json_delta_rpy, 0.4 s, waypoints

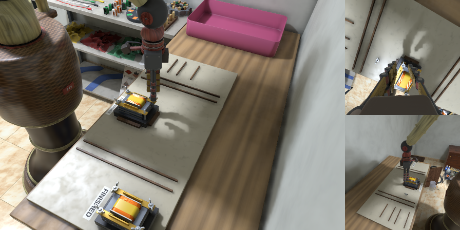R 562 41 115, -1 0 -100, 47 -88 -1, 36. Base. Camera 875 -547 692, -26 64 -72, 91 41 4

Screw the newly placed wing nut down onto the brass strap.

{"arm": {"position": {"x": -5.0, "y": 7.5, "z": 2.3}, "rotation": {"roll": 1.8, "pitch": 3.2, "yaw": 39.8}, "grip": 0.34}}
